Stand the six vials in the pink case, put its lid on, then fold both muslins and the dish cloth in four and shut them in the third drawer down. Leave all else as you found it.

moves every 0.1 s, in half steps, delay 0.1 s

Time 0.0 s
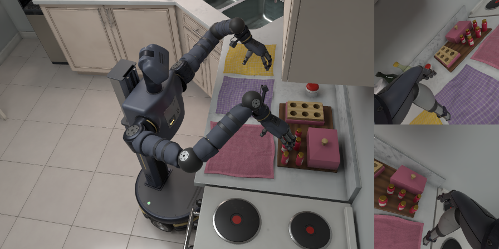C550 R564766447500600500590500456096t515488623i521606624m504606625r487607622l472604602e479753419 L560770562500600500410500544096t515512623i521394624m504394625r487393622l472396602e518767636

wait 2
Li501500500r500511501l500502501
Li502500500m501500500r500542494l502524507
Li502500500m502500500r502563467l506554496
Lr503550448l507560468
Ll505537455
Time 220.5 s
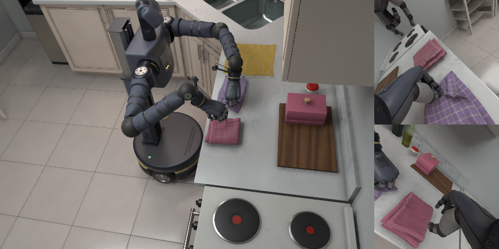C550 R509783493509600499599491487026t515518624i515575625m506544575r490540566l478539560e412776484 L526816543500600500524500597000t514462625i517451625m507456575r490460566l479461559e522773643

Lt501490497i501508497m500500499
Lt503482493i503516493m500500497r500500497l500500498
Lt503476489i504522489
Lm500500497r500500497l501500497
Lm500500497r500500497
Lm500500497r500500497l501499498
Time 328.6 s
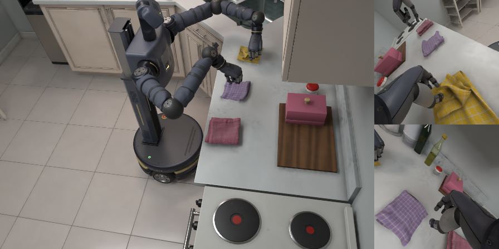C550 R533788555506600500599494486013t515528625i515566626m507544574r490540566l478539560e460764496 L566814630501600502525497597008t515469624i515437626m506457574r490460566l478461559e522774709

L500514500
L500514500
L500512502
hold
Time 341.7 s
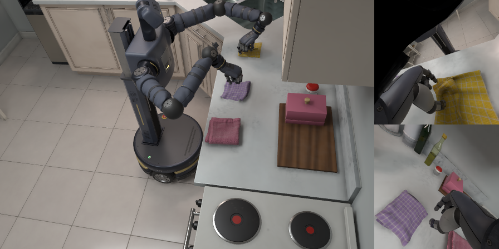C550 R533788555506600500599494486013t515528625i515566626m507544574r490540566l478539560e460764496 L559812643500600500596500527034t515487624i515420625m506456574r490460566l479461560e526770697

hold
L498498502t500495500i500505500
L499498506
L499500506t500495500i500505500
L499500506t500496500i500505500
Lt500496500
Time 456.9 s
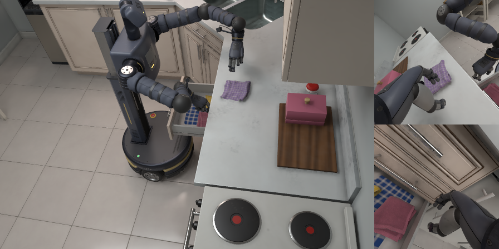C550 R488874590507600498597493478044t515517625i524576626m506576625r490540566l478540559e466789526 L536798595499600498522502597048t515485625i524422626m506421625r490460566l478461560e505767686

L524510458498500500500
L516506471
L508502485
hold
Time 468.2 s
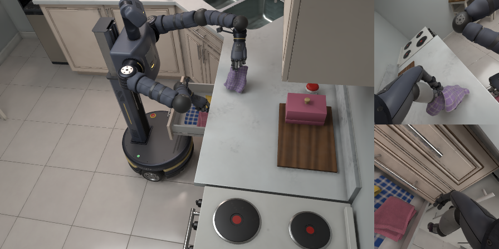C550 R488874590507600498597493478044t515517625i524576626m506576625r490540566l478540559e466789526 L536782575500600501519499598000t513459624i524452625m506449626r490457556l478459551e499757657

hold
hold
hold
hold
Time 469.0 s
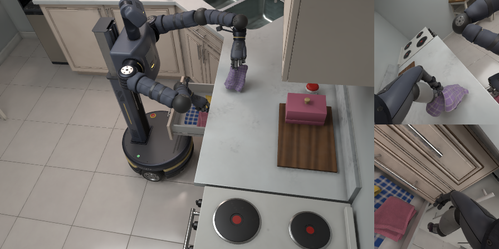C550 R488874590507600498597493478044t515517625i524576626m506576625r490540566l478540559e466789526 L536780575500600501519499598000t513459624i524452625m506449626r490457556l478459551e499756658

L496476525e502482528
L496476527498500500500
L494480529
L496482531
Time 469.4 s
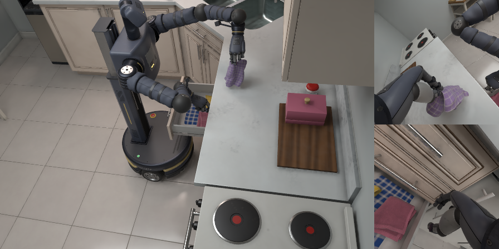C550 R488874590507600498597493478044t515517625i524576626m506576625r490540566l478540559e466789526 L535776581501600500519500598000t513459624i524452625m506449626r490457556l478459551e500754663

L495486533
L495490535
L495492535
L497494533
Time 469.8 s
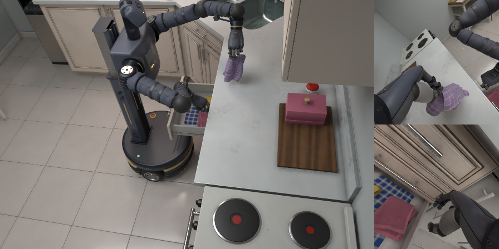C550 R488874590507600498597493478044t515517625i524576626m506576625r490540566l478540559e466789526 L534773588501600500519500598000t513459624i524452625m506449626r490457556l478459551e501753671

L496496527
L497498519
L498498512
hold
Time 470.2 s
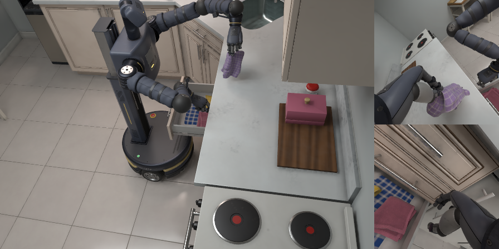C550 R488874590507600498597493478044t515517625i524576626m506576625r490540566l478540559e466789526 L533772593501600500519500598000t513459624i524452625m506449626r490457556l478459551e501753677

hold
L500500500
hold
L501500504
L496500515500498500500
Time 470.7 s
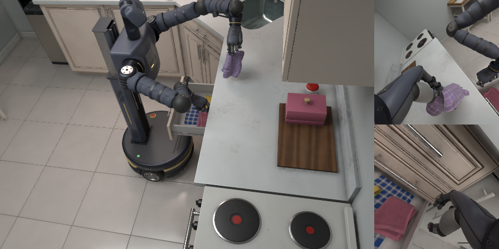C550 R488874590507600498597493478044t515517625i524576626m506576625r490540566l478540559e466789526 L533772594500600500519500598000t513459624i524452625m506449626r490457556l478459551e502753678

L492498529e499496536
L489498546500498500500e498496553
L487498561
L486500567500498500500
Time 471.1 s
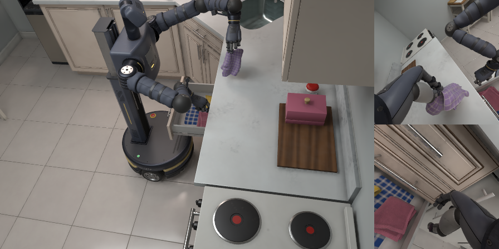C550 R488874590507600498597493478044t515517625i524576626m506576625r490540566l478540559e466789526 L532772599501600500518500598000t513459624i524452625m506449626r490457556l478459551e501753685

L486500567
L484500567500498502500
L483498565500498502500
L483498565e483502561
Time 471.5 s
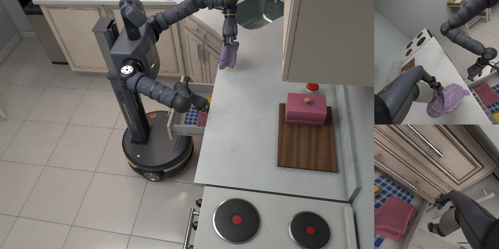C550 R488874590507600498597493478044t515517625i524576626m506576625r490540566l478540559e466789526 L528772614500600500517500599000t513459624i524452625m506449626r490457556l478459551e500755700

L483500565502498500500
L481500563502496500500
L479502562
L475502562500496502500
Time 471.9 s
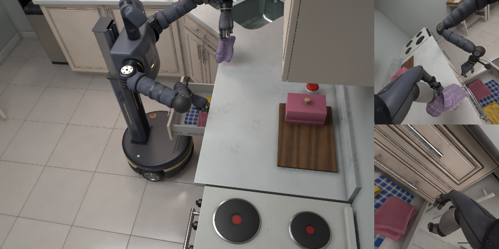C550 R488874590507600498597493478044t515517625i524576626m506576625r490540566l478540559e466789526 L525772628501600500515500599000t513459624i524452625m506449626r490457556l478459551e496757713

L473502563
L473502563500496500500
L472504561500496500500e464506556
L472504561
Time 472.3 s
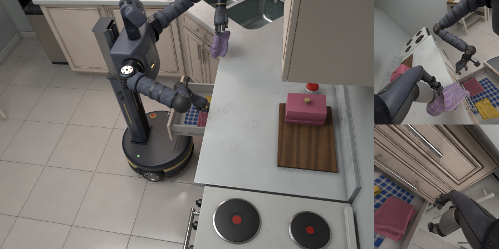C550 R488874590507600498597493478044t515517625i524576626m506576625r490540566l478540559e466789526 L519773642501600500512500599000t513459624i524452625m506449626r490457556l478459551e490760726

L472502561500498500500
L472504559500496500500
L474510558500496502500
L477520552500496502500
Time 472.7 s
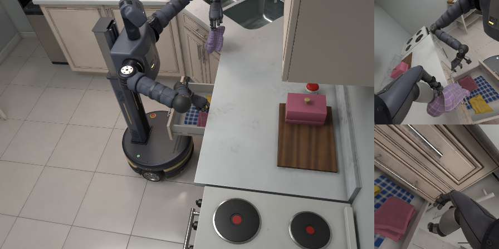C550 R488874590507600498597493478044t515517625i524576626m506576625r490540566l478540559e466789526 L513774655501600500509500600000t513459624i524452625m506449626r490457556l478459551e481762737

L480532543500496500500
L483546535502496500500
L486554528502496500500
L488560526500494502500
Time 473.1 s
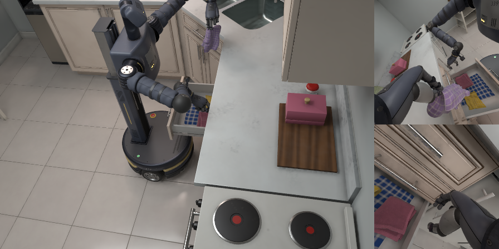C550 R488874590507600498597493478044t515517625i524576626m506576625r490540566l478540559e466789526 L508780665501600500506500600000t513459624i524452625m506449626r490457556l478459551e473768746

L488560526
L488560526500496500500
L487560524500494498500
L486562518500492500500
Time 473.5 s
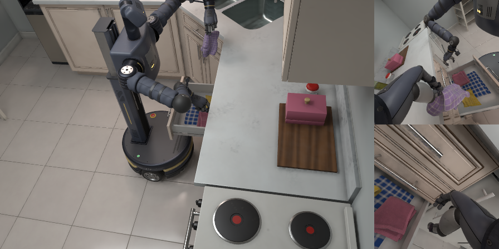C550 R488874590507600498597493478044t515517625i524576626m506576625r490540566l478540559e466789526 L506794670500600500503500600000t513459624i524452625m506449626r490457556l478459551e465773752

L488564512500492500500
L489564506500490500500
L490566503500490500500
L490566501500490500500
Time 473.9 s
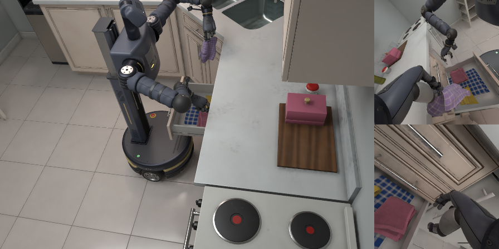C550 R488874590507600498597493478044t515517625i524576626m506576625r490540566l478540559e466789526 L503807673500600500496500600000t514459624i524452625m506449626r490457556l478459551e457777757

L490566499500488500500
L490566499500488500500
L490566499500488500500
L490566499500488498500
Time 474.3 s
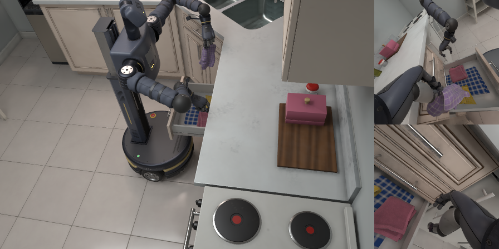C550 R488874590507600498597493478044t515517625i524576626m506576625r490540566l478540559e466789526 L501822673500600500488500599000t514459624i524452625m506449626r490457556l478459551e452779759

L488566502500488498500
L484562502500488500500
L480562503500488500500
L474560502500486500500
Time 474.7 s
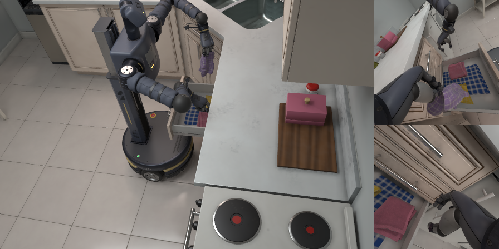C550 R488874590507600498597493478044t515517625i524576626m506576625r490540566l478540559e466789526 L498836674500600500479500598000t514459624i524452625m506449626r490457556l478459551e448780760

L468558505500484500500
L464556505500484498500
L464556505500484498500
L464556505500484500500
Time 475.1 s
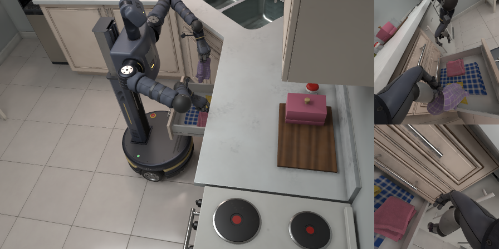C550 R488874590507600498597493478044t515517625i524576626m506576625r490540566l478540559e466789526 L492849674500600500469500595000t514458624i524452625m506450626r490457556l478459551e444780761

L464558505500482500500
L465558507500482500500
L467556507500484500500
L469558507500484500500
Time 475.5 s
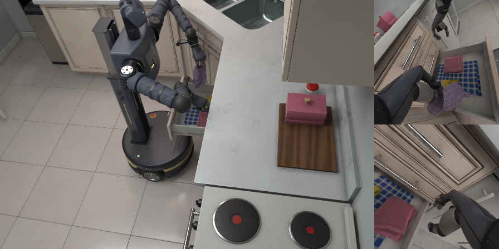C550 R488874590507600498597493478044t515517625i524576626m506576625r490540566l478540559e466789526 L484862676500600500457500590000t514458624i524452625m506450625r490457556l478459551e442780762

L472560504500484500500
L474562504502486500500
L478560503502486498500
L480554503500486498500
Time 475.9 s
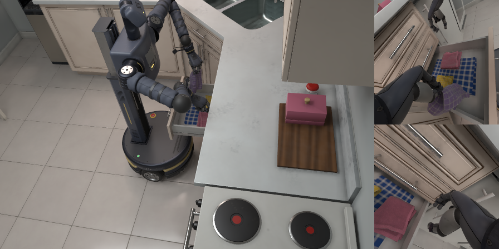C550 R488874590507600498597493478044t515517625i524576626m506576625r490540566l478540559e466789526 L478875677500600500447499585000t514458624i524451625m506450625r490457556l478459551e445783761

L484544502500488500500e527520490
L488532502500492500500
L496520501500496498500
L496512501500498500500
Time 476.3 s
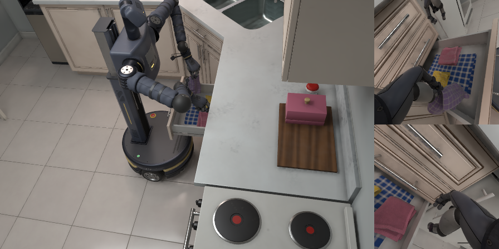C550 R488874590507600498597493478044t515517625i524576626m506576625r490540566l478540559e466789526 L474885677500600500440500580000t514458624i524451625m506450625r490457556l478459551e450787759

hold
L500500500
hold
hold
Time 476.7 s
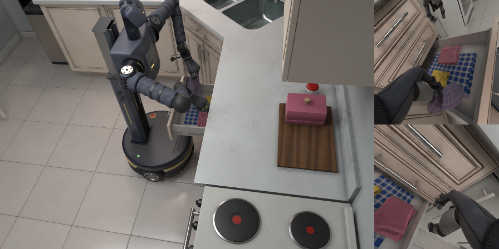C550 R488874590507600498597493478044t515517625i524576626m506576625r490540566l478540559e466789526 L474886677500600500439500580000t514458624i524451625m506450625r490457556l478459551e450788759

hold
hold
hold
L500506498
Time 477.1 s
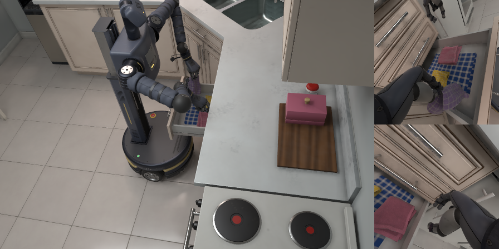C550 R488874590507600498597493478044t515517625i524576626m506576625r490540566l478540559e466789526 L474886677500600500439500580000t514458624i524451625m506450625r490457556l478459551e450788759

L499512496
L499520496
L499524494
L499526492
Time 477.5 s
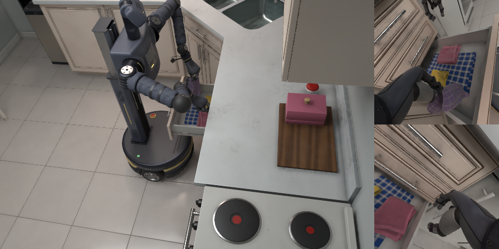C550 R488874590507600498597493478044t515517625i524576626m506576625r490540566l478540559e466789526 L474890676500600500439500580000t514458624i524451625m506450625r490457556l478459551e452790758

L499526492
L496524488
L496520484
L497516482
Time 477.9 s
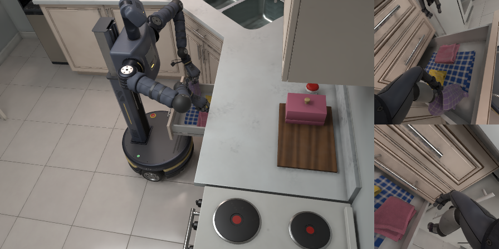C550 R488874590507600498597493478044t515517625i524576626m506576625r490540566l478540559e466789526 L473895674500600500440500580000t514458624i524451625m506450625r490457556l478459551e456794755

L497514478
L497512476
L494512475e524520482
L496512474
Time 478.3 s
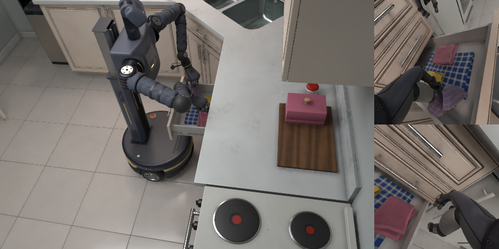C550 R488874590507600498597493478044t515517625i524576626m506576625r490540566l478540559e466789526 L472898669500600500439500580000t514458624i524451625m506450625r490457556l478459551e459799753

L496510474
L494510475
L494512475
L494512475
